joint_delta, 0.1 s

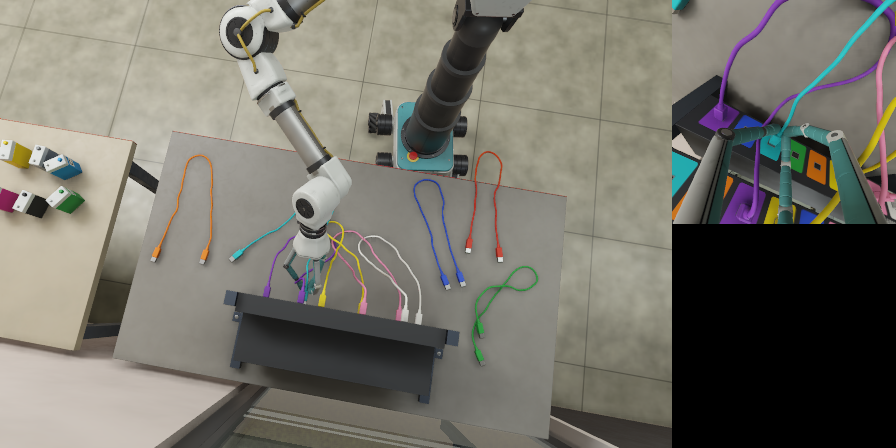R joints 35 61 -64 100 28 -50 -28, 650 -408 78, 58 -8 -81, 14 99 1, 4, tips 0 -12 200, 4 3 198, -5 6 198. Torso joints 542. Base. Camera 713 -331 1218, -20 -1 -98, -3 100 0

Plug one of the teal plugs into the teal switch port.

R500500500500500500500496t500515494i496497498m509480492 B500500500
